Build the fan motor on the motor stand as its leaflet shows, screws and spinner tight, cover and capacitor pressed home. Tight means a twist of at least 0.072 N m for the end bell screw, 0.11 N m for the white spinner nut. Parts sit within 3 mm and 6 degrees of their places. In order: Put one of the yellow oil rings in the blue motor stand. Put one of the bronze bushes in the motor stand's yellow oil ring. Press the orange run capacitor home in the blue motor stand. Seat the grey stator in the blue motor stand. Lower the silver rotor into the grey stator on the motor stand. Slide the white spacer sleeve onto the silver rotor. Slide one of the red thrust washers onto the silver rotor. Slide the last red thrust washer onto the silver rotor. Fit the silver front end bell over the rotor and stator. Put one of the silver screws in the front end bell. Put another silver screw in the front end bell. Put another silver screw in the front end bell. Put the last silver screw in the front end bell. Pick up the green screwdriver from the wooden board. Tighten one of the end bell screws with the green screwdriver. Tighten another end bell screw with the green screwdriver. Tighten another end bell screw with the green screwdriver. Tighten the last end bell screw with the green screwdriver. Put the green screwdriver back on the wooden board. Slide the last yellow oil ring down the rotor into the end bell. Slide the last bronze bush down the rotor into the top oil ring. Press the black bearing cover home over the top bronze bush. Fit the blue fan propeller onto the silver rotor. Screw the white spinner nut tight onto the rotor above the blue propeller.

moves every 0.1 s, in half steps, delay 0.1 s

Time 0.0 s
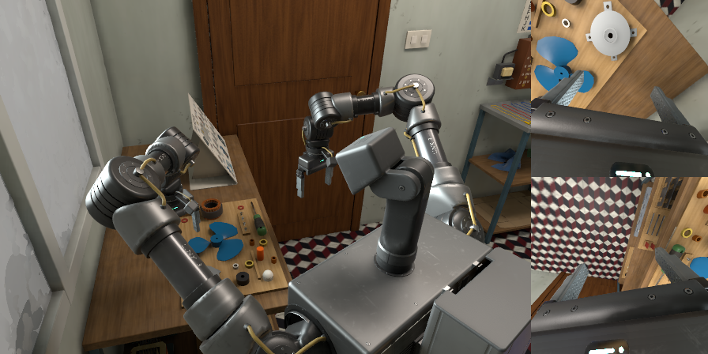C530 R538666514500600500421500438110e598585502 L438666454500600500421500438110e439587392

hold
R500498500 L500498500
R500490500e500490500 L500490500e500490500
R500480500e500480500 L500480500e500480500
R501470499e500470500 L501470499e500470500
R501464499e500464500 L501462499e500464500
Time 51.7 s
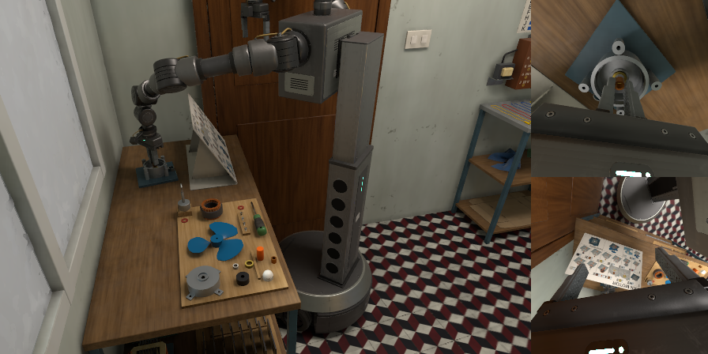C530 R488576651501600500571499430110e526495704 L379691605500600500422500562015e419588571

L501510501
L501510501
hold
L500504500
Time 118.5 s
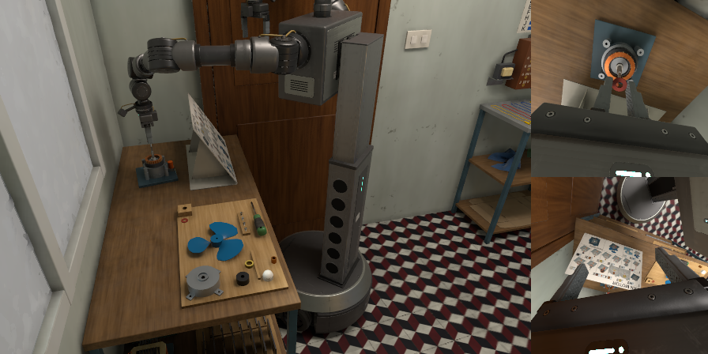C530 R488576651501600500571499430110e527496703 L379665605500600500463500593023e418571565

L499512501
L500514500
L501512501
L501512501
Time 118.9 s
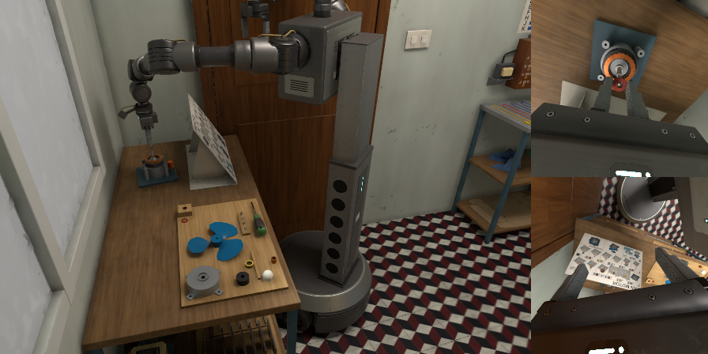C530 R488576651501600500571499430110e527496703 L379668605500600500463500593023e418572565

L500512500
L500512500
L500510500
L500512500
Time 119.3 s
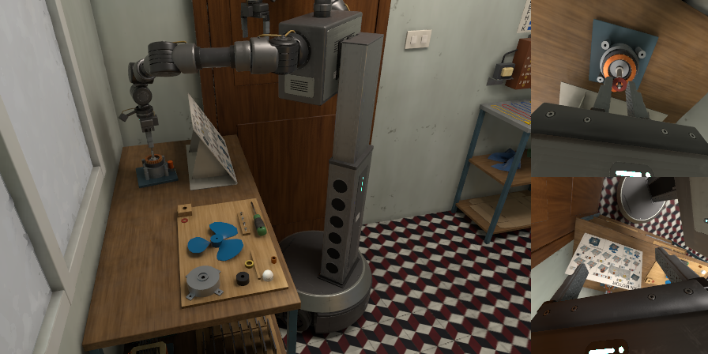C530 R488576651501600500571499430110e527496703 L379670605500600500463500593023e418574566

L501512499
L503512500
L501510501
L500512500
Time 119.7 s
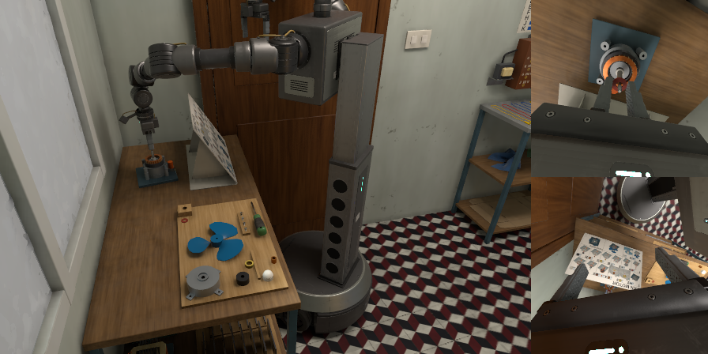C530 R488576651501600500571499430110e527496703 L379673605500600500463500593023e418575566

L500512500
L500510500
L500508500
L500506500
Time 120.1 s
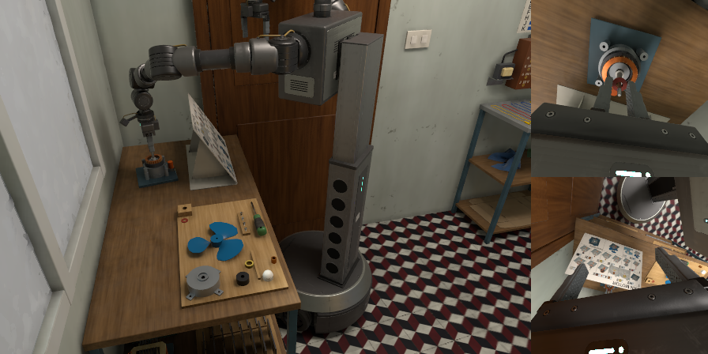C530 R488576651501600500571499430110e527496703 L379675605500600500463500593023e418577567

L500504500
L500504500
L500504500
L501506501
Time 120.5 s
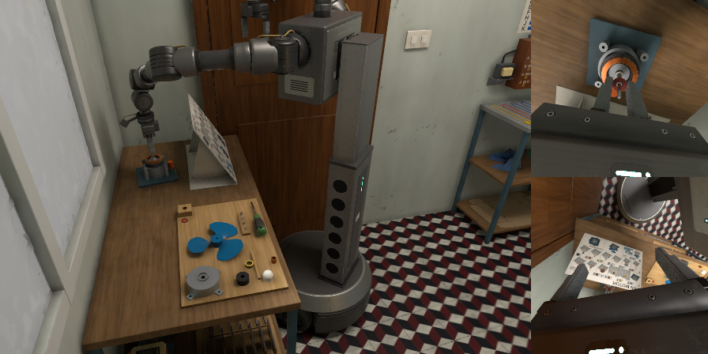C530 R488576651501600500571499430110e527496703 L379676605500600500463500593023e418577567

L501510501
L500512500
L500512500
L501512499
